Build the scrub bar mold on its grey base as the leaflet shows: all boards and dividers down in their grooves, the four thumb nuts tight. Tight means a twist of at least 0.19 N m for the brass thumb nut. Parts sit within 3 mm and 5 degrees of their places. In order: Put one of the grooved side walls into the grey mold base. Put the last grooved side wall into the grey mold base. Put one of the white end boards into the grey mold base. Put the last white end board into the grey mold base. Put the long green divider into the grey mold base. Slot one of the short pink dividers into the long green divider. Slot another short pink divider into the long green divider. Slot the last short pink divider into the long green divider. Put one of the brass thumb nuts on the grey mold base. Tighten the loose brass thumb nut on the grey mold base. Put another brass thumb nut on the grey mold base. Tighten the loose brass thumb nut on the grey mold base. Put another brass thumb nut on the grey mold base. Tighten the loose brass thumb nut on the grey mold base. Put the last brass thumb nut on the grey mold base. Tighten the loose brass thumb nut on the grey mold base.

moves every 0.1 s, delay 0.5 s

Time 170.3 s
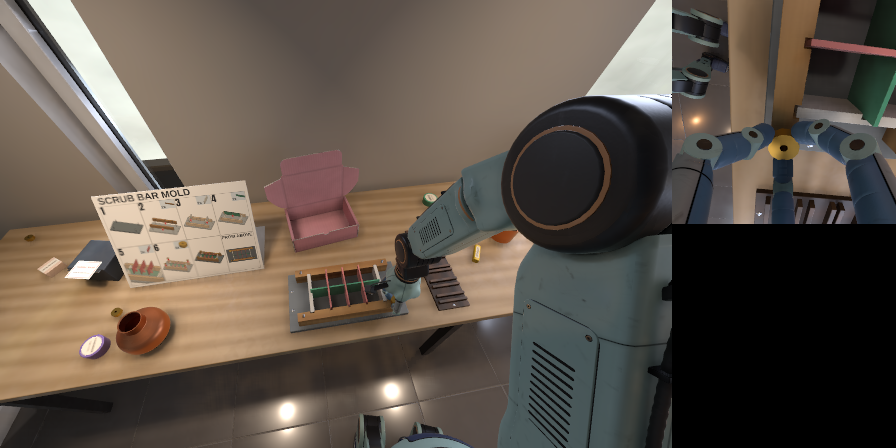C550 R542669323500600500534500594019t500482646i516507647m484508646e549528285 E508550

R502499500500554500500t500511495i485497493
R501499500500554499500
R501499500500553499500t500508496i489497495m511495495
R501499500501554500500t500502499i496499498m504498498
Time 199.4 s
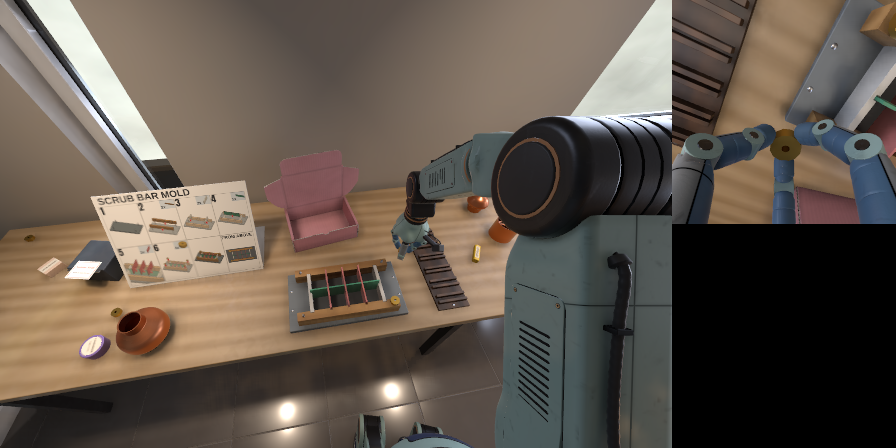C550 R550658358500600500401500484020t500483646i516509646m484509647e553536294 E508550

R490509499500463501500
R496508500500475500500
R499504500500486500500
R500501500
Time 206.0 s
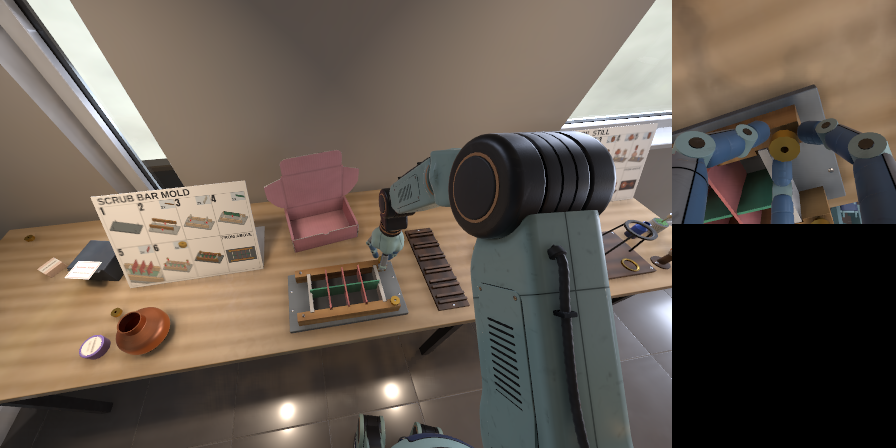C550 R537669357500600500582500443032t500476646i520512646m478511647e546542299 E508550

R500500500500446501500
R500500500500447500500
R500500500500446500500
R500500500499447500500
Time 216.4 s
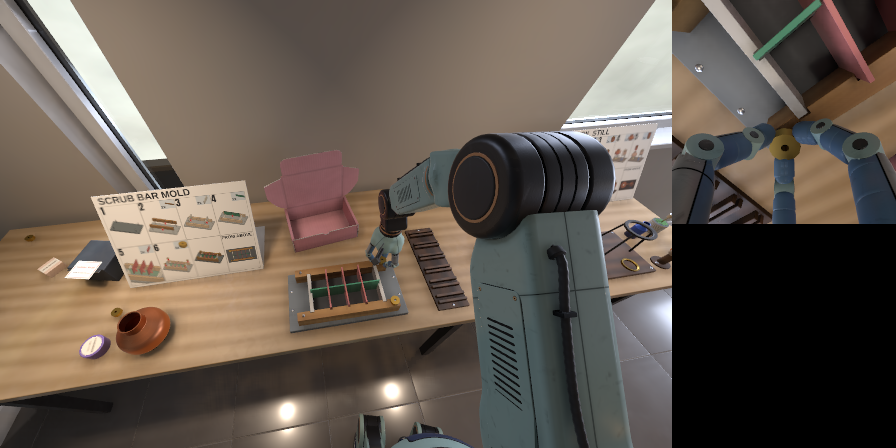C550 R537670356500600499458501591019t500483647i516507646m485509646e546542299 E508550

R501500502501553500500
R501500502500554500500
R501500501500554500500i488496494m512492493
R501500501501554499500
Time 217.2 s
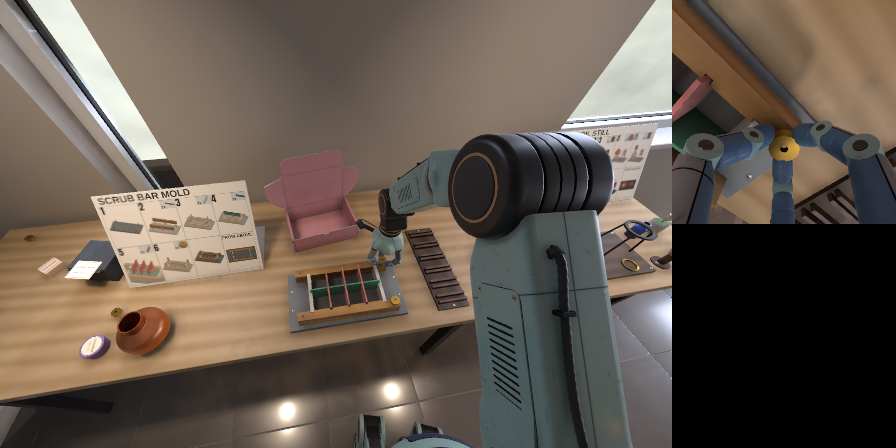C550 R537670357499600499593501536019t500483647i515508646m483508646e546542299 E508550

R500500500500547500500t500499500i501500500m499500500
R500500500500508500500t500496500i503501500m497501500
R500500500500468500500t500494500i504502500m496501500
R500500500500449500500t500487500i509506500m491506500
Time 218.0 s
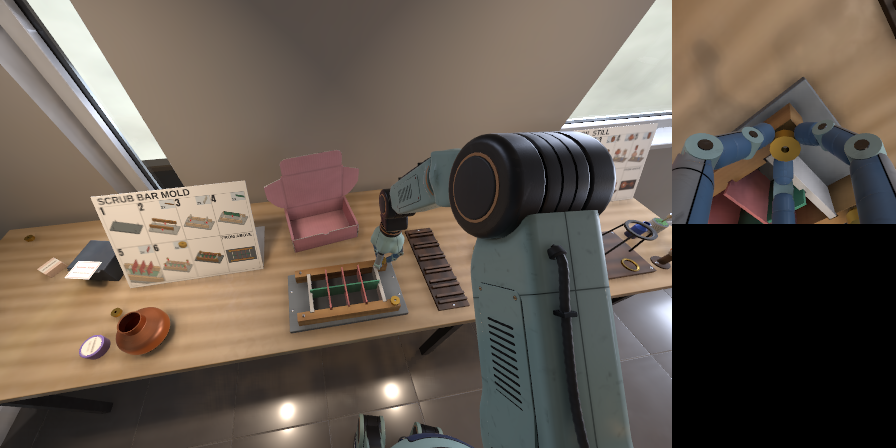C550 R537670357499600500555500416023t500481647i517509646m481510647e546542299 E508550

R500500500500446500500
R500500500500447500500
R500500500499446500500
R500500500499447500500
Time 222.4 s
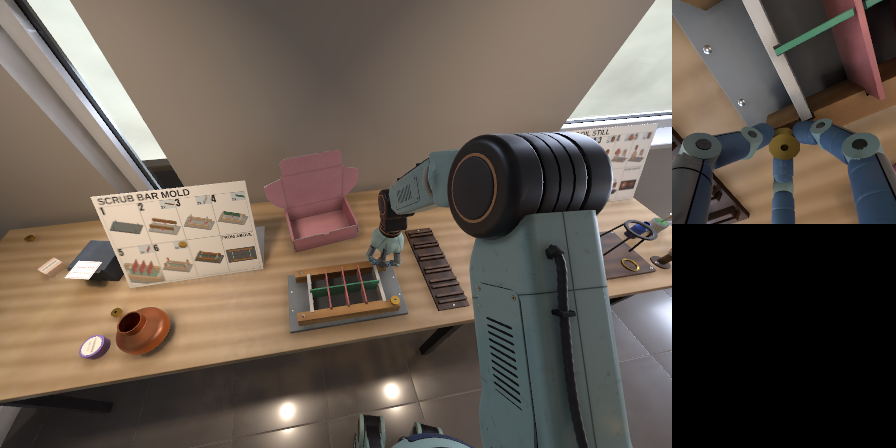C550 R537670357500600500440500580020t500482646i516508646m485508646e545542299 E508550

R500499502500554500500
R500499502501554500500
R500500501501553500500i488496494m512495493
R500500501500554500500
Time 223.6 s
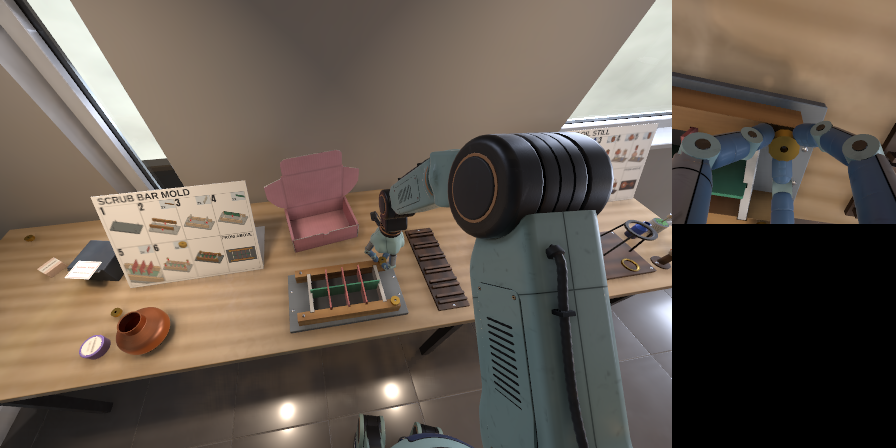C550 R537670357500600499597500475020t500482646i515509646m483508646e546542299 E508550

R500500500500450500500t500491501i509505500m492504500
R500500500500446500500m494505500
R500500500500446500500t500495501
R500500500500445500500m499502500
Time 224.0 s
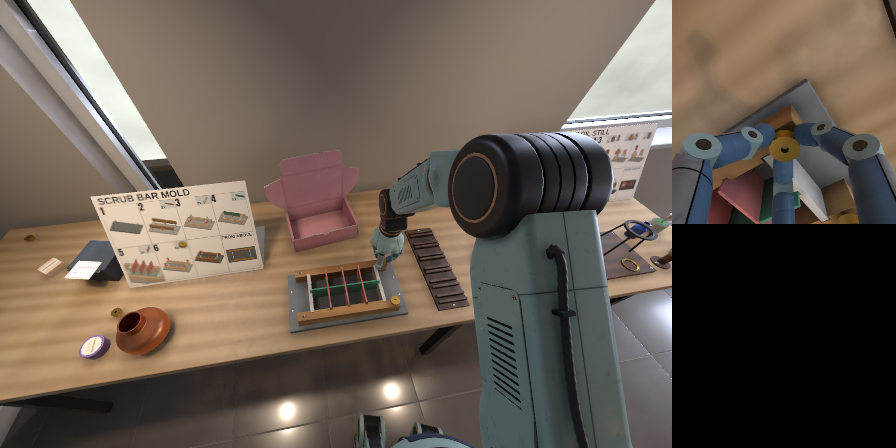C550 R537670357500600500551500414022t500482646i516509647m482510647e546542299 E508550

R500500500500447500500
R500500500500446500500
R500500500500446500500
R500500500499445500500
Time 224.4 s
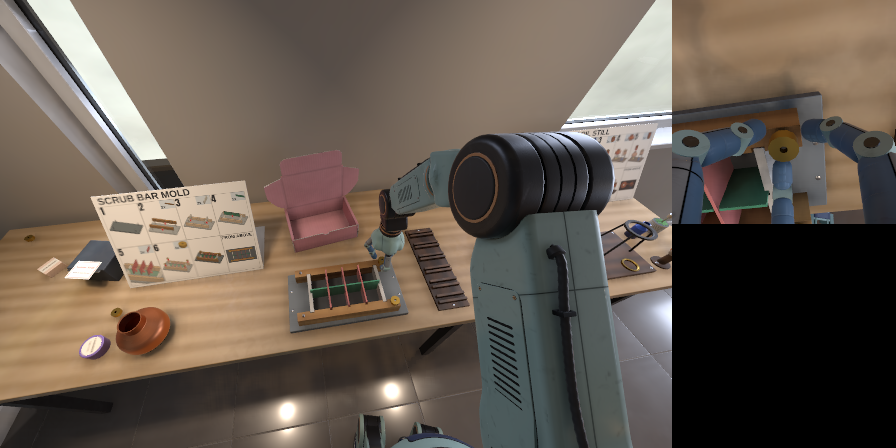C550 R537670357500600500592500460038t500473646i523513646m475513646e546542299 E508550

R500500500499446500500
R500501500500446500500
R500501500500445500500
R500500500500447500500
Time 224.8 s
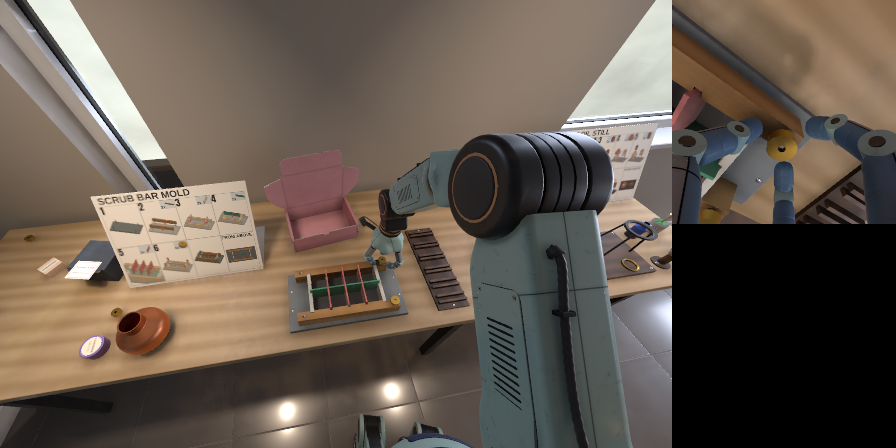C550 R537670357500600500592500540042t500471647i526514646m475515646e546542299 E508550

R500500500500447500500
R500500500499446500500
R500500500499446500500
R500500500500446500500
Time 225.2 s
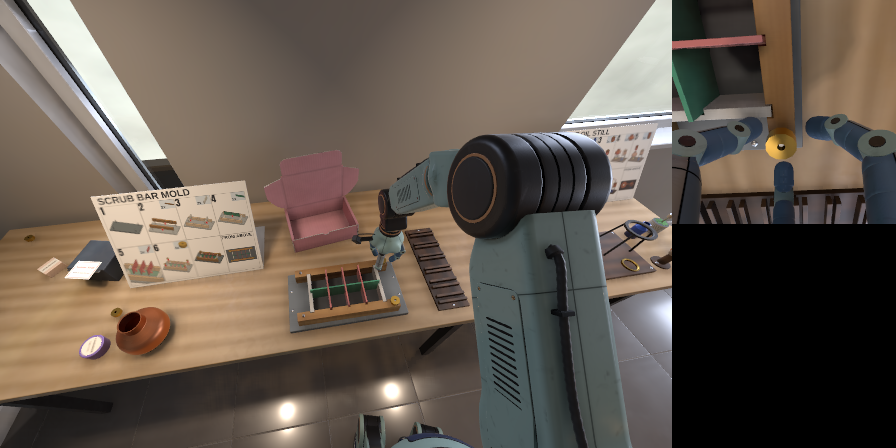C550 R537670357500600500532500595042t500471647i526514646m475515646e546542299 E508550

R500500500500446500500
R500500500500447500500
R500500500500446500500
R500500500500446500500
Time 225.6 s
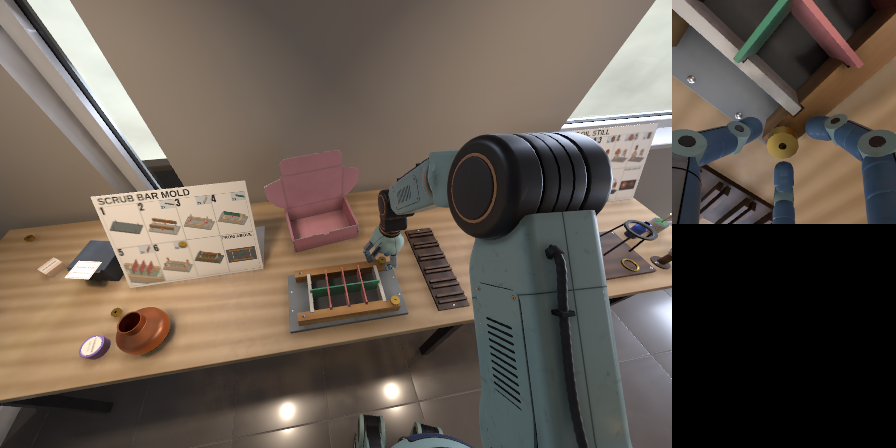C550 R537670357500600500453500588042t500471647i525514646m475515646e545542299 E508550

R500500500500447500500
R500500500499447500500
R500500500499447500500
R500500500500446500500t500506500i495498500m505497500
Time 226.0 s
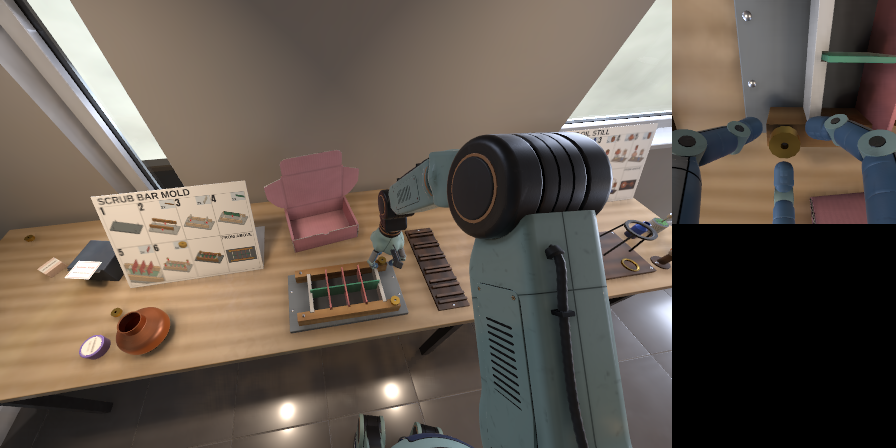C550 R537670357500600500403500525042t500471647i525514646m475515646e546542299 E508550

R500500500500446500500t500512500i490495500m510494500
R500500500500449500500t500512500i490494500m510494500
R500500500500470500500t500508500i490494500m510494500
R500500500500489500500t500503498i496497498m504498498
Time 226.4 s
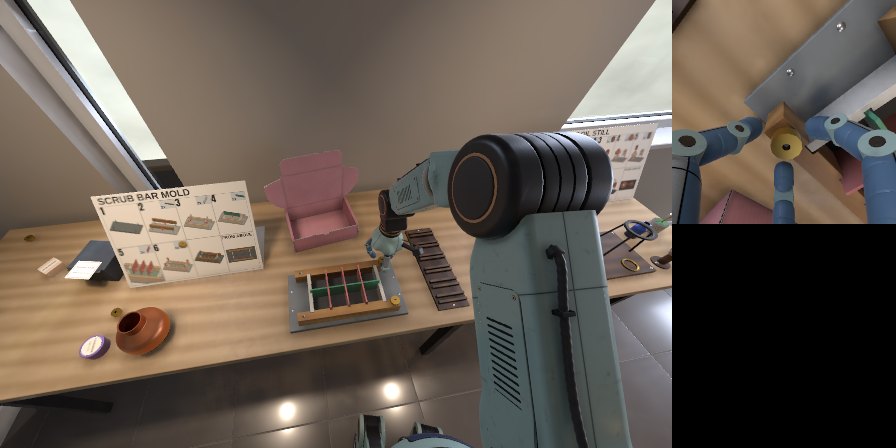C550 R537670357500600500416500446042t500471647i525514646m475515646e546542299 E508550

Rt500506496i492495495m509496495
Rt500510495i487492492m514494492
R500499500500504500500t500512494i485491491m516493491
R500499500501523500500t500514493i481488488m520491488
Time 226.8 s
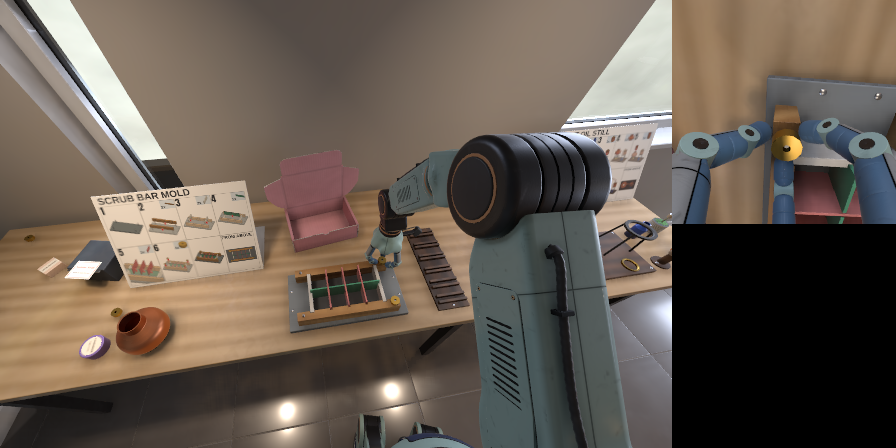C550 R537670357500600500480500402024t500481647i518511647m482510647e546542299 E508550

R500499500501542500500t500515493i480488488m520490488
R500499500500551500500
R500499500500552500500i479490488
R500499500500553500500
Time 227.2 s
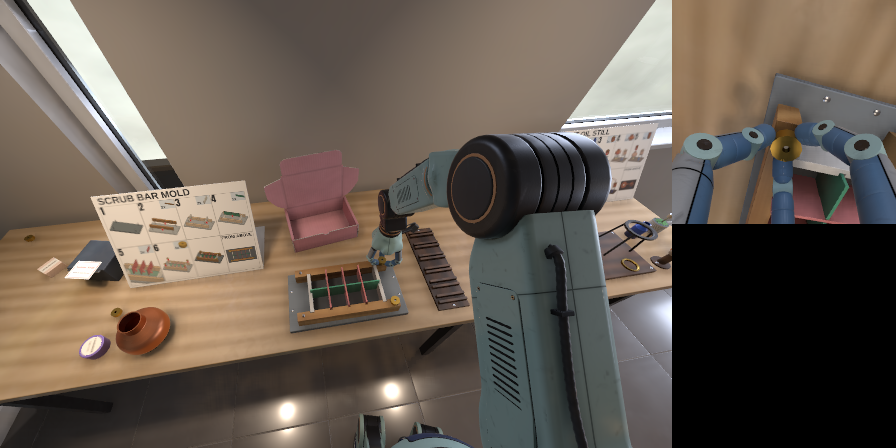C550 R537670357500600500490500401020t500483646i516510646m484508646e546542299 E508550

R499499500500552500500m518489489
R499499500500552500500
R499499500500553500500
R499499501501552500500
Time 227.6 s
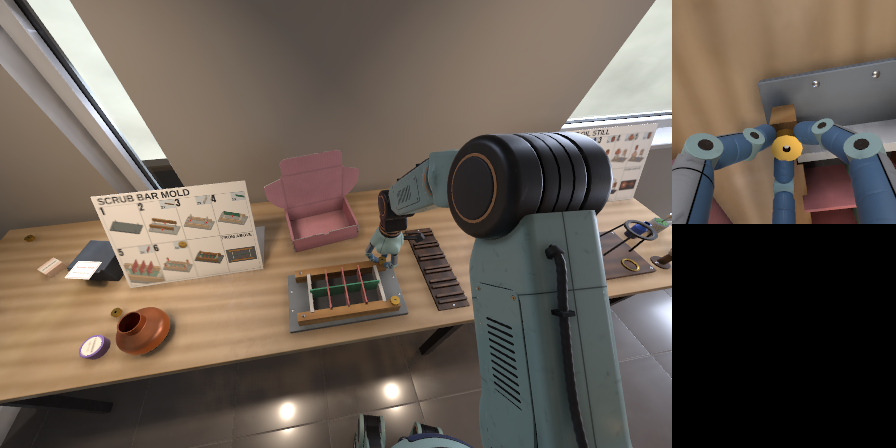C550 R537670357500600500441500419019t500484646i517508646m485509645e546542299 E508550

R499499501501552500500
R499499501500553500500
R499499501500553500500t500516492m518492490
R499499501501553500500
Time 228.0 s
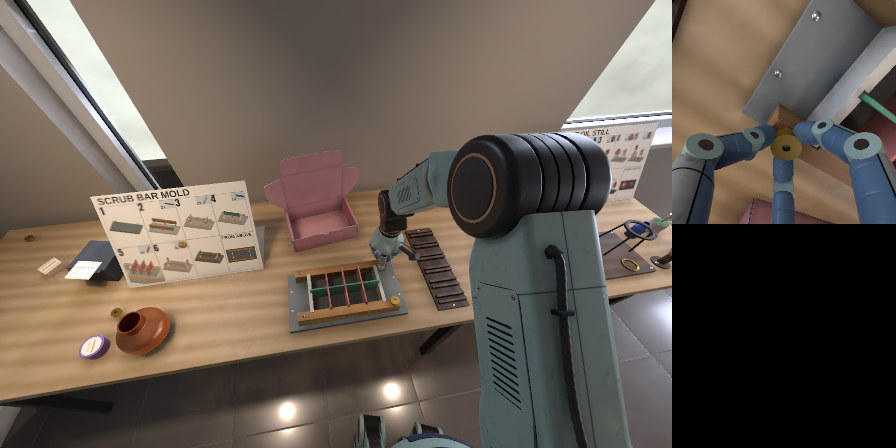C550 R537670357500600500401500487019t500484646i517508646m485507645e545542299 E508550

R499499502501553500500
R499499502501552500500
R499499503501550500500
R499499503500530500500i478492488m518490489
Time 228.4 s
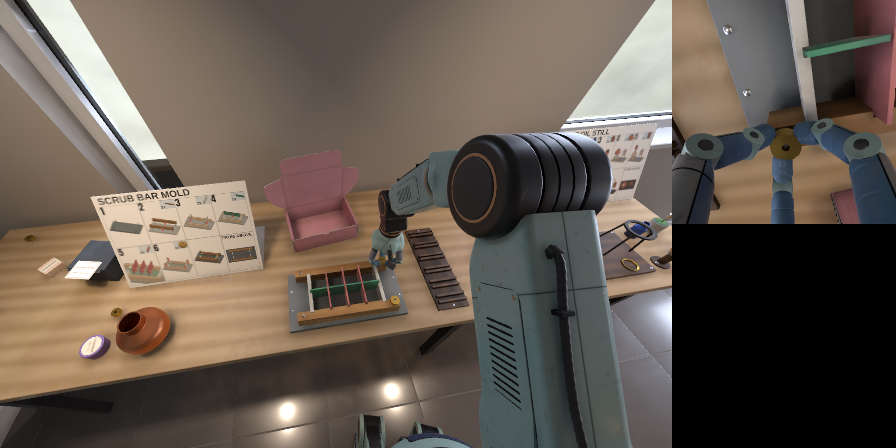C550 R537670357500600499421501562019t500483646i517508646m485507645e545543299 E508550

R499499503500510500500
Ri478496489m517488489
R500499502501500500500
hold
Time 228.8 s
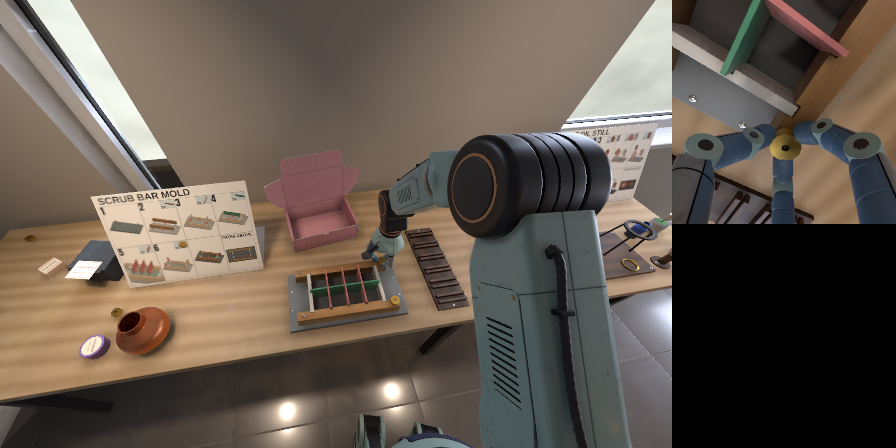C550 R537670356500600500490501600019t500483646i517507646m485508646e546542299 E508550

R500499503501501500500
R500499503501508500500
R500499502500515500500i478496489m517487489
R500499503500518500500
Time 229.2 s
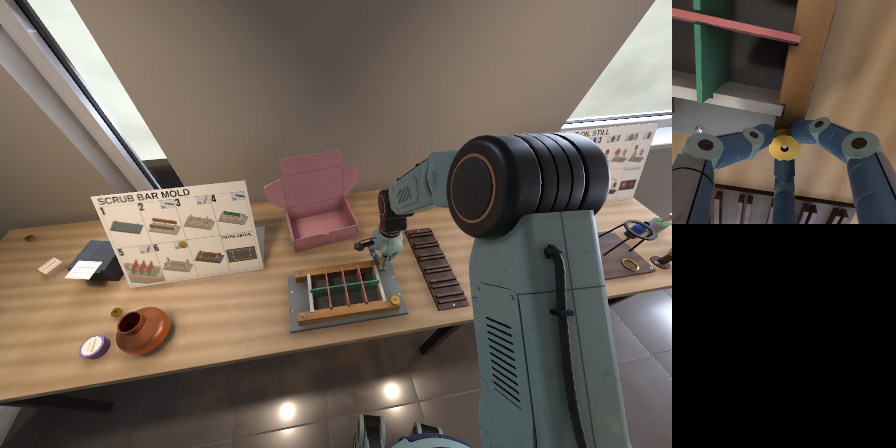C550 R537670356500600499518501598018t500483646i517506646m485509646e545543299 E508550

R500499503501519500500
R501499502501520500500
R501499502501520500500
R501499502500519500500t500516491i479497489
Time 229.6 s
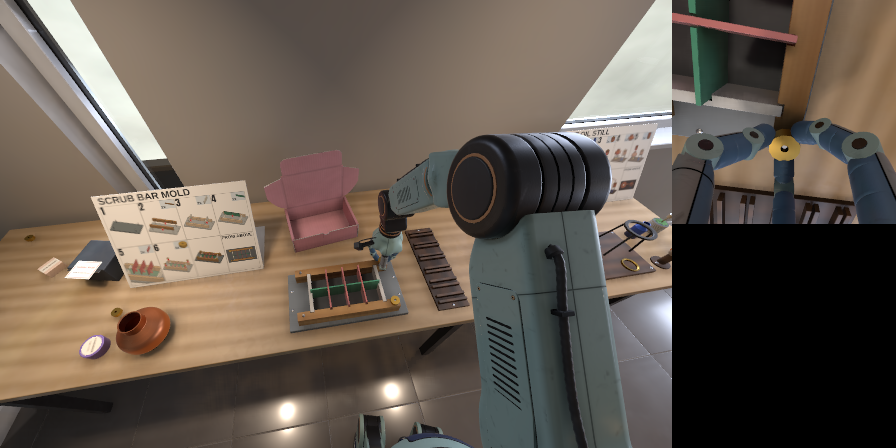C550 R537670356500600500523500597018t500483646i516506646m485509646e546542299 E508550

R501499502500519500500
R501499502501520500500
R501499502501520500500
R501499502501519500500i478498489m517486488
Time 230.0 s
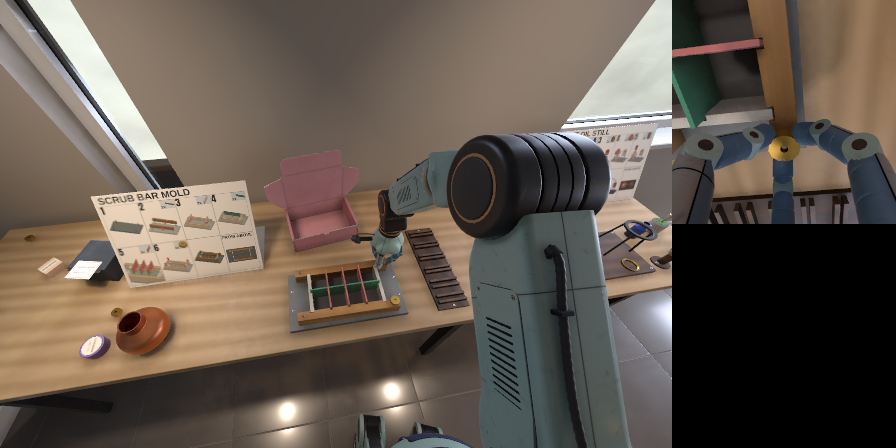C550 R537670356500600499550500587018t500483646i516507646m484508646e546542299 E508550

R501499502500519500500
R501499502500520500500
R501499502500520500500
R501499501501520500500i478499489m517484488
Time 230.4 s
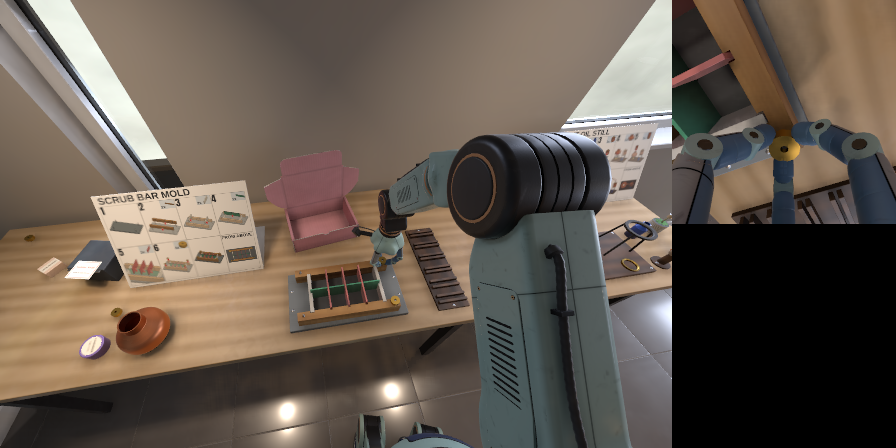C550 R537670356500600499573501568018t500483646i516507646m484509646e546542299 E508550

R501499501501519500500
R501499501500514500500i477501489m516481487
R501499501500510500500
R501499501500507500500i476503489
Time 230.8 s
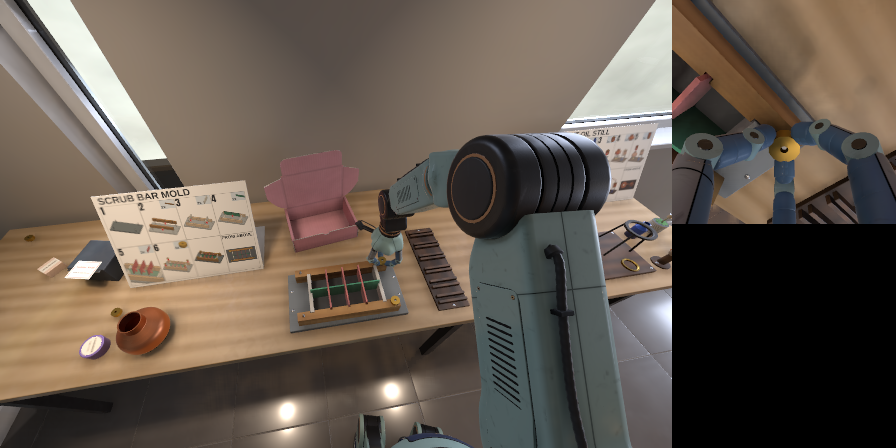C550 R537670357500600499590501544018t500484646i516506645m484510646e546543299 E508550

R501499501500507500500m515479487
R501499501501507500500
R501499501501507500500
R500500500500499500500t501514493i476505489m515478487
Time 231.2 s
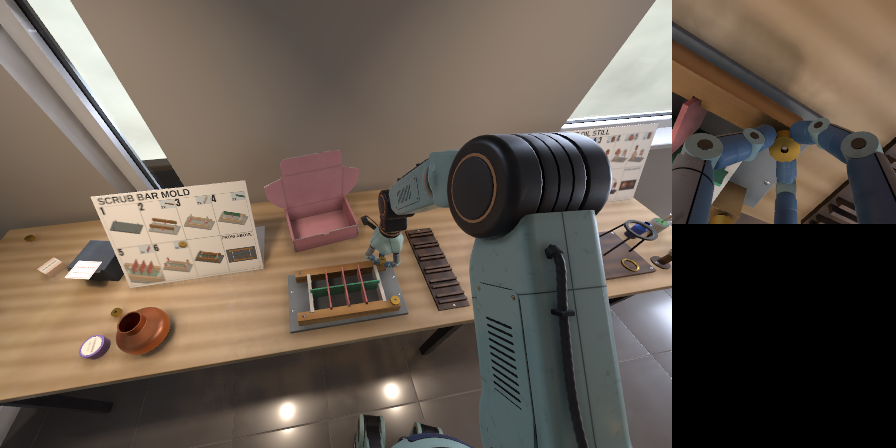C550 R536670357500600500598501519018t500484645i516505645m485511646e546543299 E508550

hold
Rt501514493m515477487
hold
hold
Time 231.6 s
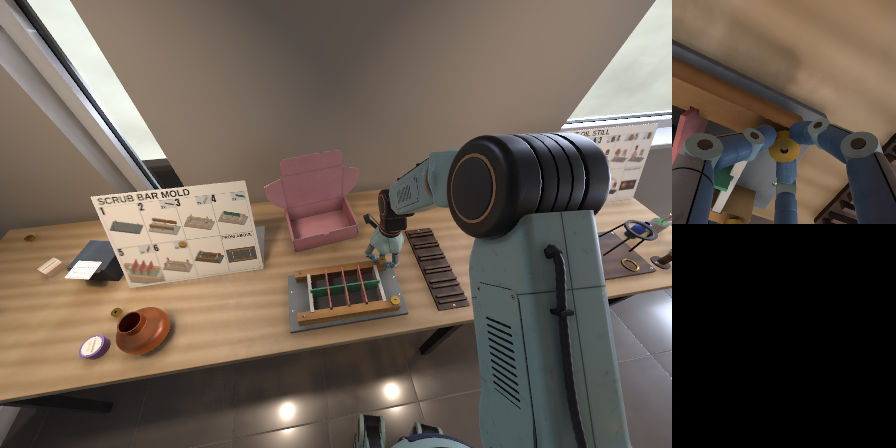C550 R536670357500600500600500509018t500484645i515505645m484511646e546542299 E508550

Rt500509496i485501494m512486492
Rt500502499i496501499m503496499
Rt500498500i501501500m499501500
Rt500497500i503503500m497501500
Rt500493500i505505500m494502500
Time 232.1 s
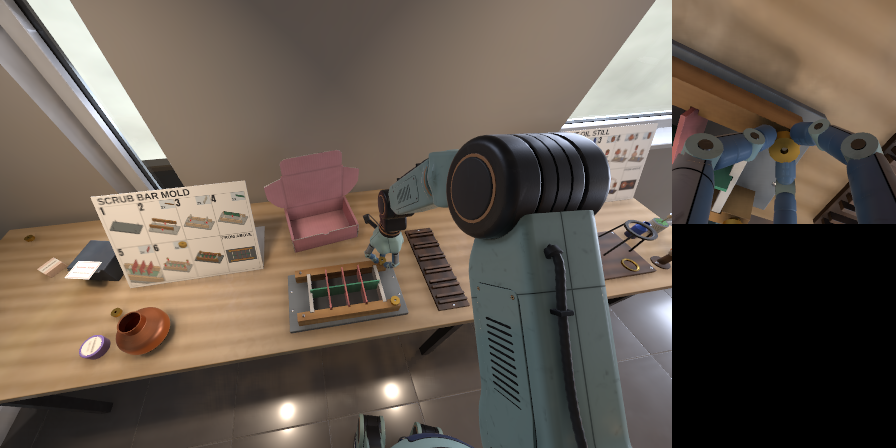C550 R536670357500600500599500511018t500484645i515506645m484511646e546543299 E508550

Rt500489501i509508501m490503500
Ri507507501m493502500
hold
Rm499500500
hold
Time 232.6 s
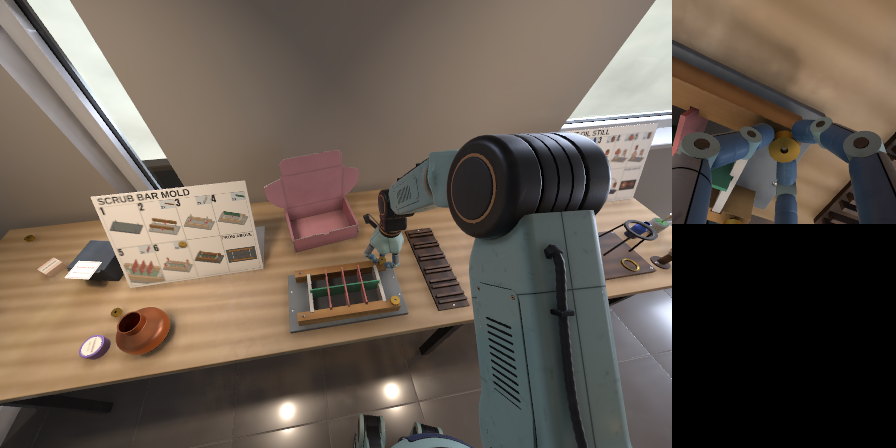C550 R536670357500600500599500510024t500481646i518507646m482513646e546543299 E508550

hold
hold
R500491500
R499481499500497500500t500496500i503501500m498501500
R495473496500487500500
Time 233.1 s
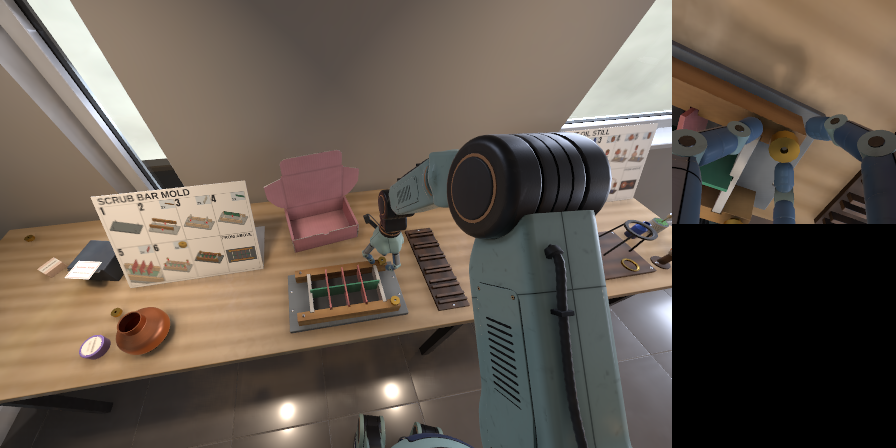C550 R536670357500600500600501510043t500471647i526515647m474515647e546543299 E508550

R489471492499476500500i502501500m498501500
R478478485499469500500
R467486478500466500500
R463490475500465500500
R462490475500463500500
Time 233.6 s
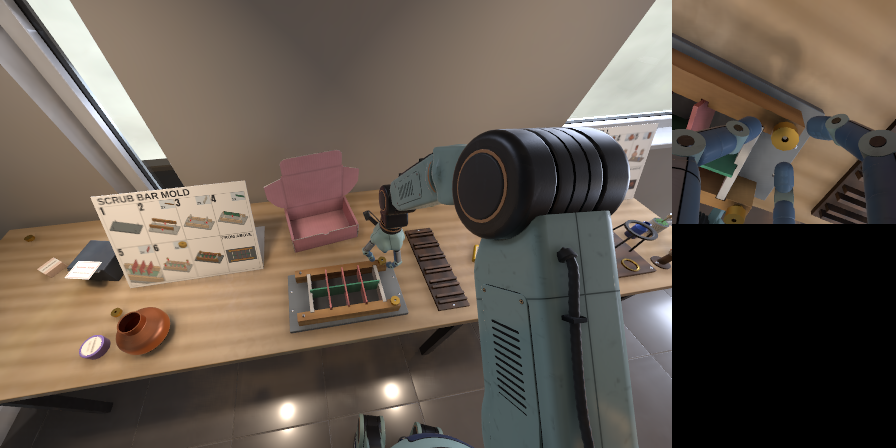C550 R536665356499600500599501515046t500469647i527515647m473515647e546540297 E508550

R463491475500462500500
R465491477499465500500
R472493481499472500500
R480495486499480501500
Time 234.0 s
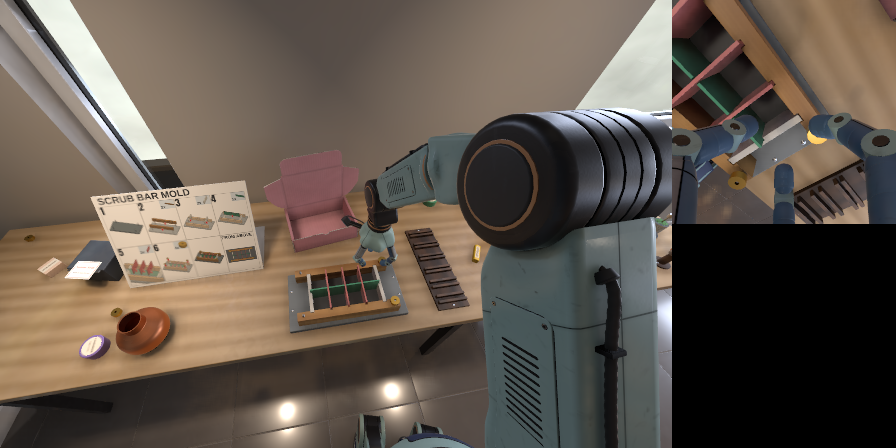C550 R525656349500600500581500559049t500467647i528516647m472516647e542533290 E508550

R490498493499490501500
hold
hold
R500500500500500500500
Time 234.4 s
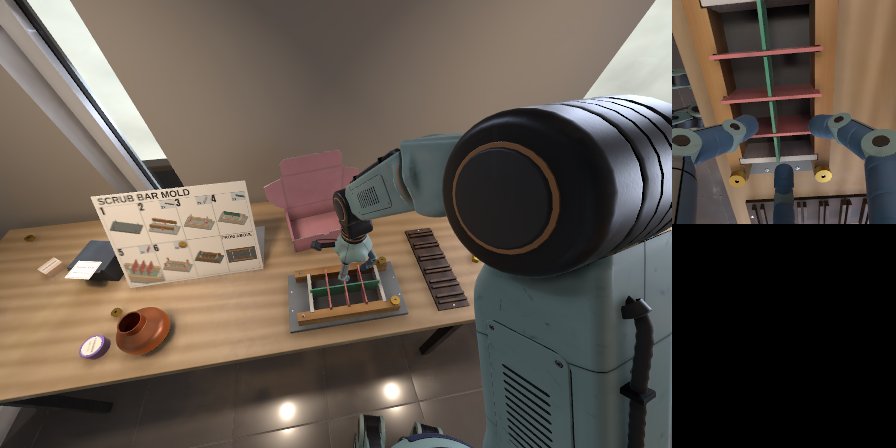C550 R509652338501600500538499593049t500467647i528516647m472516647e536528283 E508550

hold
hold
hold
B500502500
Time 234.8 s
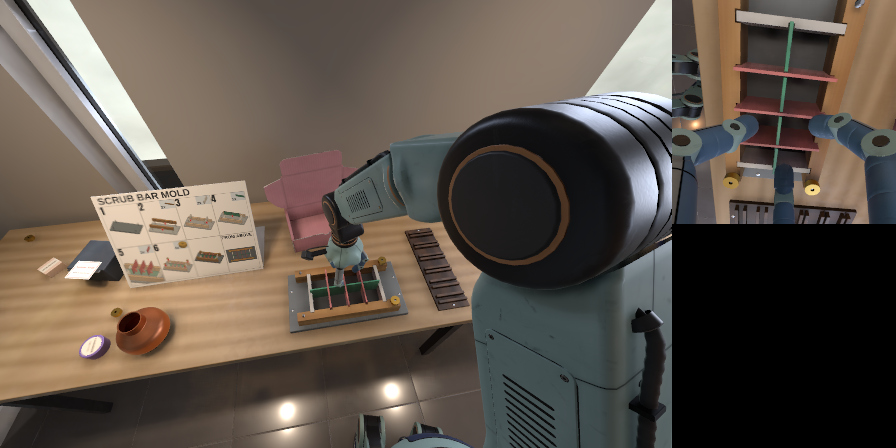C550 R505651335500600500525500597049t500467647i528516647m472516647e534527280 E508550

B500504500
B499505500
B499506500
B499507500
B499509500
B499511501
B499512501
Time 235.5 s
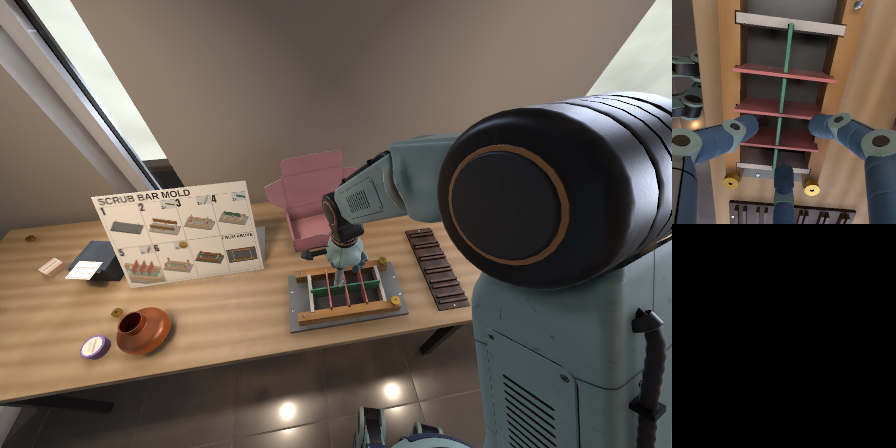C550 R505651335500600500525500597049t500467647i528516647m472516647e533527280 E508550

B499513500
B499514500
B498515500
B498517500
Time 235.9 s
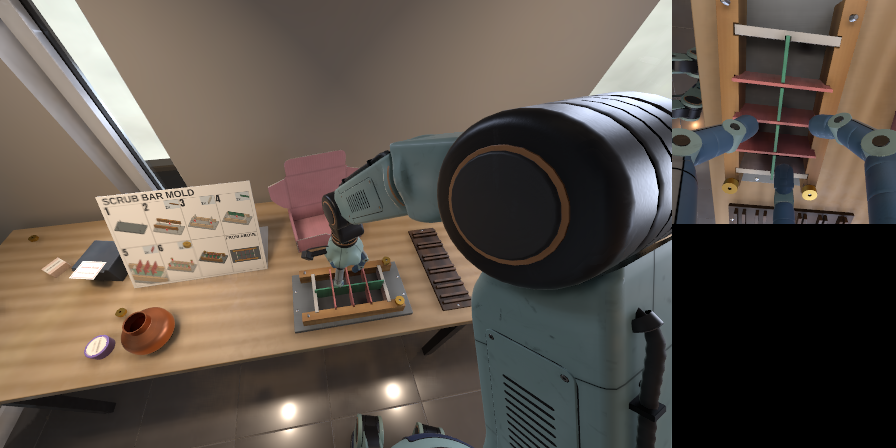C550 R505651335500600500525500597049t500467647i528516647m472516647e533527280 E508550

R500500500 B498518501
B498519501
B498521500
B498522500
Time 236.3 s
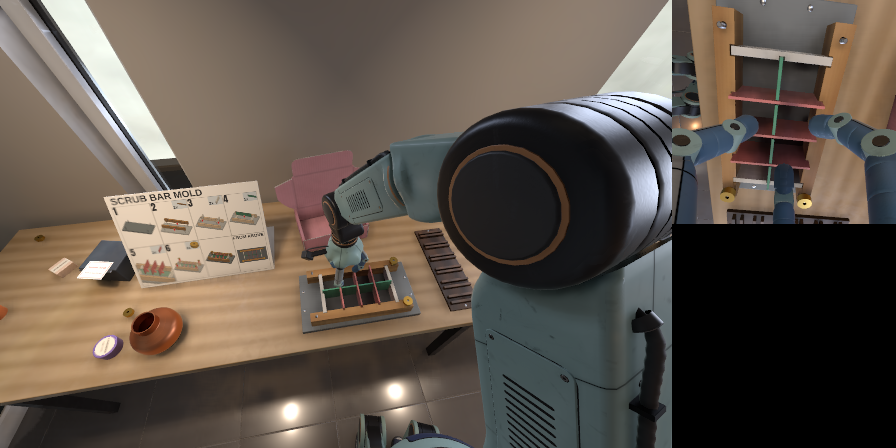C550 R505651335500600500525500597049t500467647i528516647m472516647e534527280 E508550

B498523501
B498524501
B497525501
B497526500
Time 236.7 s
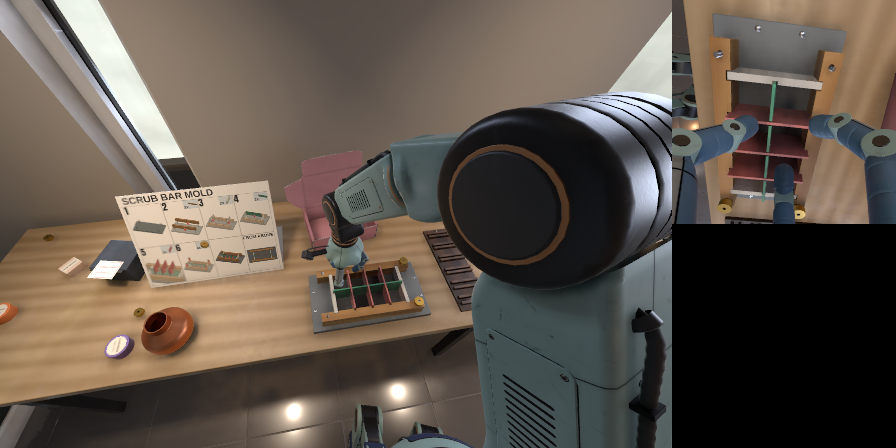C550 R505651336500600500525500597049t500467647i528516647m472516647e534527280 E508550

B497527500
B497528501
B497529501
B497531501
